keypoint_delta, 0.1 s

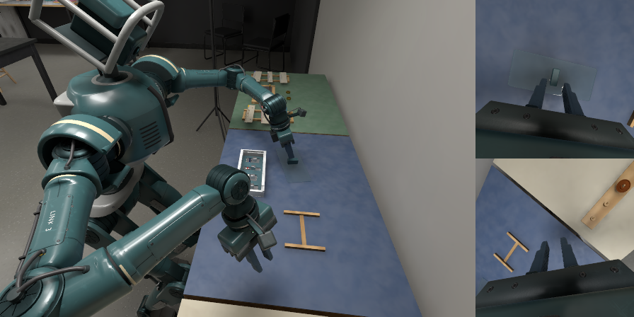R 52 510 305, 33 94 -12, -69 15 -71, 24. L 195 586 789, 35 93 3, 10 -1 -100, 32. Base. Camera 645, 0 62 79, 100 0 0

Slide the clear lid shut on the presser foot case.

R500500500 L502504500
